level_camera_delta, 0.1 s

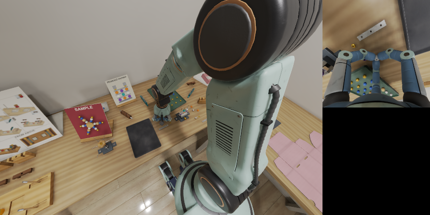R 5 593 329, 1 100 0, -86 1 51, 7, tips 0 -11 131, 11 6 131, -10 5 131. Base. Head -28 55. Camera 605, 0 82 57, 100 0 0

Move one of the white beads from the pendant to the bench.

R500510500500500500493t500510493i484492487m516493488
